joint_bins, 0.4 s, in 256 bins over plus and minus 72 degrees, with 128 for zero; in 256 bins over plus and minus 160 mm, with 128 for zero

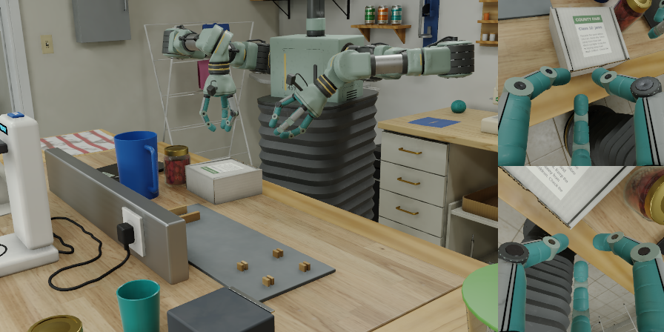R joints 102 15 -91 90 -115 112 -48, 497 -20 168, 1 0 -100, -6 -100 0, 32, tips 0 -24 147, 21 12 146, -20 12 146. L joints 106 66 -104 124 -102 46 -40, 494 183 180, 45 -59 -67, -12 -79 60, 29, tips 0 22 147, 19 -11 147, -19 -11 146. Torso joints 396. Base. Camera 1695 1055 508, -74 -61 -28, -63 78 -3

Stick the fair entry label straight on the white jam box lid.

128 128 128 129 128 128 128 57 128 128 128 128 128 128 128 128 128 128 128 128 128 127 128 129 52 128 128 128 128 128 128 128 128 128 128 128 128 128
